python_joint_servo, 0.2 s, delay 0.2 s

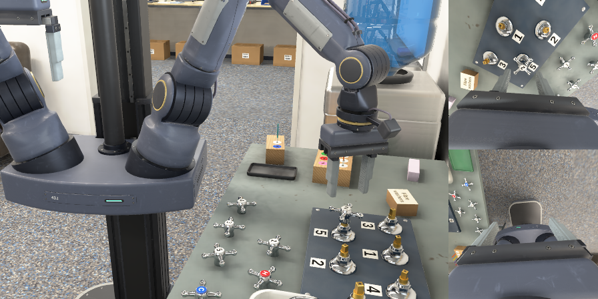R joints -30 25 22 75 -22 97 52, 377 6 347, 0 0 -100, 0 -100 0, 110. L joints 33 11 -22 98 -9 56 -31, 281 547 121, 0 -1 -100, 33 -95 0, 54. Torso joints 469. Camera 1037 386 495, -92 -8 -37, -9 100 0
right.servo_j([-0.526, 0.438, 0.383, 1.317, -0.377, 1.693, 0.905])
right.gripper.move(0.110)
left.servo_j([0.577, 0.192, -0.382, 1.703, -0.157, 0.985, -0.541])
left.gripper.move(0.054)
torso.move(0.469)

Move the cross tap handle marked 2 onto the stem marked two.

left.servo_j([0.585, 0.217, -0.387, 1.710, -0.149, 0.953, -0.532])
